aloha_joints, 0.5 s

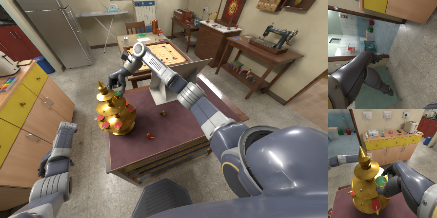R joints 4 79 -47 39 93 -85 -15, 583 57 1060, -47 33 -82, 56 83 1, 21, tips 15 23 124, 15 72 125, 6 45 63, -10 42 56, -22 42 51. L joints 28 46 -32 36 -22 -105 66, 431 468 761, -64 1 -77, -1 -100 0, 96, tips 15 12 123, 21 -106 124, 4 -106 125, -13 -107 122, -28 -104 102. Torso joints 581. Base. Head -20 50. Camera 107 -25 1437, 60 -22 -77, -34 -94 0
[0.483, 0.795, -0.563, 0.621, -0.382, -1.835, 1.146, 1.00, 0.015, 0.012, 0.123, 0.021, -0.106, 0.124, 0.004, -0.106, 0.125, -0.013, -0.107, 0.122, -0.028, -0.104, 0.102, 0.068, 1.372, -0.814, 0.683, 1.621, -1.476, -0.266, 0.21, 0.015, 0.023, 0.124, 0.015, 0.072, 0.125, 0.006, 0.045, 0.063, -0.010, 0.042, 0.056, -0.022, 0.042, 0.051, 0.581, 0.000, 0.000, 0.000, -0.349, 0.873]

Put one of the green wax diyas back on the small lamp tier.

[0.482, 0.795, -0.563, 0.620, -0.382, -1.835, 1.146, 1.00, 0.015, 0.012, 0.123, 0.021, -0.106, 0.124, 0.004, -0.106, 0.125, -0.013, -0.107, 0.122, -0.028, -0.104, 0.102, 0.067, 1.364, -0.815, 0.682, 1.617, -1.472, -0.273, 0.28, 0.015, 0.018, 0.125, 0.015, 0.077, 0.126, 0.006, 0.044, 0.064, -0.010, 0.041, 0.056, -0.021, 0.042, 0.051, 0.581, 0.000, 0.000, 0.000, -0.348, 0.873]
